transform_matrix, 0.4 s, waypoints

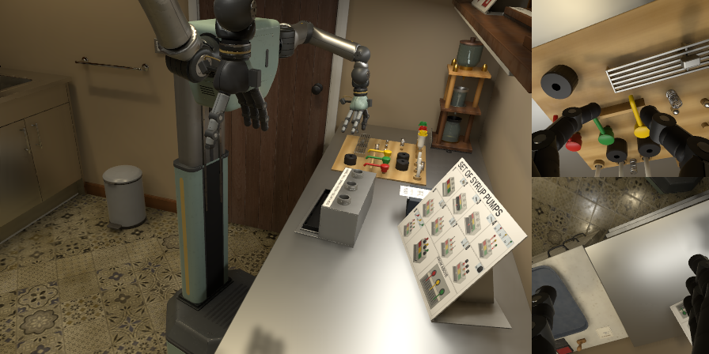R 449 -498 1320, 0 0 -100, 0 100 0, 126, tips 0 -75 145, 23 74 147, 0 74 147, -23 74 147. L 300 571 993, 14 -3 -99, 11 99 -1, 39, tips 0 29 145, 23 -102 129, 0 -27 147, -23 -102 130. Base. Camera 966 -1146 1626, -50 74 -44, 82 57 3
right matrix: -1.000 0.001 -0.002 0.449 0.001 1.000 0.001 -0.498 0.002 0.001 -1.000 1.320; gripper: 0.126; thumb: 0.000 -0.075 0.145; index: 0.023 0.074 0.147; middle: 0.000 0.074 0.147; ring: -0.023 0.074 0.147
left matrix: -0.983 0.113 0.143 0.300 0.110 0.994 -0.026 0.571 -0.145 -0.010 -0.989 0.993; gripper: 0.039; thumb: 0.000 0.029 0.145; index: 0.023 -0.102 0.129; middle: 0.000 -0.027 0.147; ring: -0.023 -0.102 0.130
base: 0.000 0.000 0.000

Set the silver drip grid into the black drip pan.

right matrix: -1.000 0.001 -0.001 0.449 0.001 1.000 0.001 -0.498 0.001 0.001 -1.000 1.320
left matrix: -0.982 -0.091 0.164 0.285 -0.090 0.996 0.010 0.658 -0.164 -0.005 -0.986 0.962; thumb: 0.000 0.030 0.145; index: 0.023 -0.103 0.130; middle: 0.000 -0.028 0.147; ring: -0.023 -0.103 0.129
